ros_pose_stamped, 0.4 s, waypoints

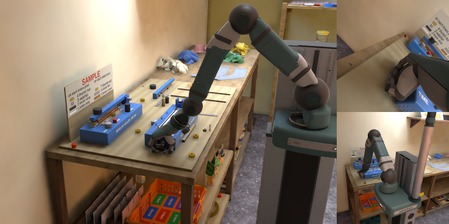R 125 -513 7, 0 0 -100, 9 -100 0, 4, tips 18 33 106, 18 60 107, 7 43 71. Base. Camera 1345 -98 701, -89 -28 -37, -31 95 1
pose: {position: {x: 0.1245, y: -0.5131, z: 0.0075}, orientation: {x: 0.999, y: 0.047, z: 0.001, w: 0.000}}
gripper: {position: 0.0041}
thumb: {thumb_x: 0.0178, thumb_y: 0.0325, thumb_z: 0.1062}
index: {index_x: 0.0184, index_y: 0.0599, index_z: 0.1073}
middle: {middle_x: 0.0065, middle_y: 0.0433, middle_z: 0.0711}
base: {forward: 0.0000, left: 0.0000, turn_left: 0.000}

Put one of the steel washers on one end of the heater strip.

pose: {position: {x: 0.1243, y: -0.5122, z: 0.0124}, orientation: {x: 0.999, y: 0.048, z: 0.002, w: -0.001}}
gripper: {position: 0.0000}
thumb: {thumb_x: 0.0177, thumb_y: 0.0354, thumb_z: 0.1048}
index: {index_x: 0.0191, index_y: 0.0560, index_z: 0.1059}
middle: {middle_x: 0.0065, middle_y: 0.0433, middle_z: 0.0670}
base: {forward: 0.0001, left: 0.0000, turn_left: 0.000}
